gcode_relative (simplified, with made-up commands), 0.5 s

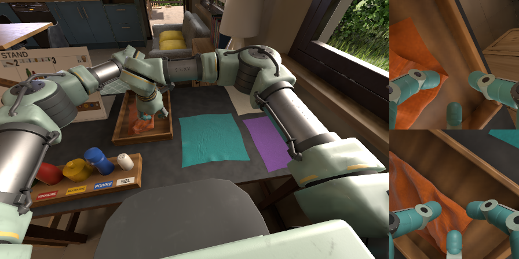R 557 73 84, 43 5 -90, -90 -2 -43, 32, tips 0 -24 147, 20 12 147, -21 12 146. L 763 105 62, 53 -3 -85, 85 3 53, 36, tips 0 26 147, 23 -13 147, -23 -13 147. Base. Head -10 48. Camera 105 -13 471, 65 -12 -75, -17 -98 0

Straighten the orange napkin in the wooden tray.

T1 G91 G1 X14.0 Y13.8 Z-20.6 A0.1 B-0.4 C-0.1 S31.9
T2 G91 G1 X0.5 Y-1.0 Z-1.9
